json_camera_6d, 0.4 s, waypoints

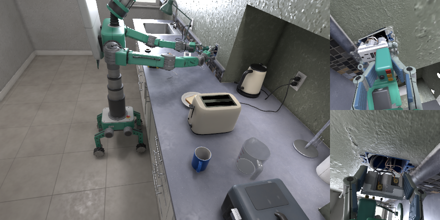R 412 -508 1594, 67 -53 52, -5 67 74, 66. L 338 -525 1577, 98 14 -10, 2 -67 -75, 27. Base. Camera 1701, 8 -76 -65
{"right": {"position": [0.412, -0.508, 1.594], "rotation": [0.740, 0.520, -0.427, -0.045, 0.672, 0.739], "gripper": 0.066}, "left": {"position": [0.338, -0.525, 1.577], "rotation": [0.174, -0.732, 0.659, 0.016, -0.667, -0.745], "gripper": 0.027}, "base": [0.000, 0.000, 0.000]}

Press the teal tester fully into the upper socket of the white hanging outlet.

{"right": {"position": [0.407, -0.511, 1.592], "rotation": [0.744, 0.514, -0.426, -0.034, 0.667, 0.745], "gripper": 0.045}, "left": {"position": [0.355, -0.527, 1.578], "rotation": [0.176, -0.736, 0.654, 0.018, -0.661, -0.750], "gripper": 0.010}, "base": [0.000, 0.000, 0.000]}
